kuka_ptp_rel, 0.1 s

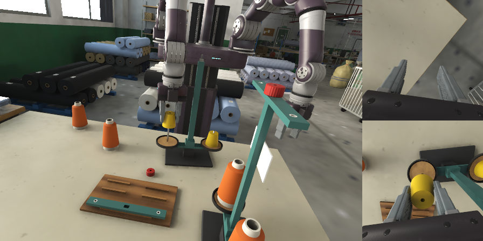R joints -15 47 28 78 1 27 -1, 480 -73 165, 0 0 -100, -27 96 0, 42. L joints 24 45 31 82 1 22 -1, 435 356 150, 0 -1 -100, -40 92 -1, 60. Torso joints 832. Base. Camera 1124 21 460, -91 -7 -42, -13 99 10

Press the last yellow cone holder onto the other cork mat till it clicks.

R: PTP_REL {A1 0.00, A2 0.32, A3 0.06, A4 -0.20, A5 0.00, A6 -0.19, A7 0.00}
R: GRIP(32.3)
